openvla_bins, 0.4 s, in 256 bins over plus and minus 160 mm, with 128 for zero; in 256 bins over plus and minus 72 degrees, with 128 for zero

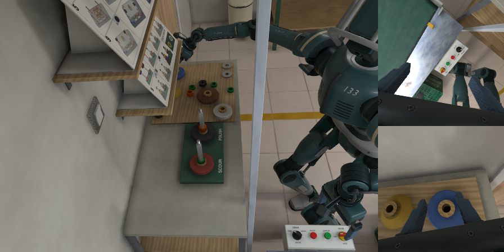R -80 -341 1694, -61 56 57, -5 -74 67, 54. L 423 264 908, 12 67 74, -31 -68 66, 110. Base. Camera 1906, -12 -67 -74

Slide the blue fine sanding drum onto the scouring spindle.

127 130 134 128 128 128 125 128 128 128 128 128 128 255 128 128 128
